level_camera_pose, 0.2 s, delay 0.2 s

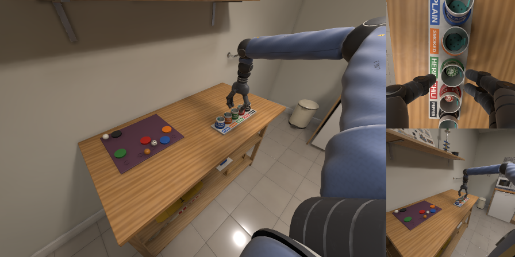R 286 528 845, 0 100 1, -67 -1 74, 56, tips 0 -40 176, 15 38 178, -15 39 178. Base. Head -24 40. Camera 627, 0 64 76, 100 0 0
R571632461500600501433499574056t500500500i500500500m500500500 B500500500 E500500

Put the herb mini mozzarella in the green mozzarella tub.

R571629461500600501433499574056
